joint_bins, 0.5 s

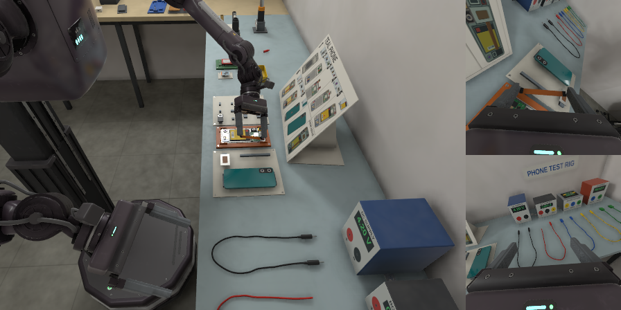R joints 1 102 -93 139 74 -22 -117, 322 -385 222, 88 -15 -46, -20 -98 -7, 110. L joints 62 41 -101 70 -27 37 -109, 515 92 67, 1 -81 -59, -82 -34 46, 98. Torso joints 816. Base. Camera 412 -585 681, 4 69 -73, 100 -5 0

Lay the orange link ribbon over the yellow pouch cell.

128 128 128 128 128 128 128 255 125 143 145 138 105 124 185 222 128 128 128 128
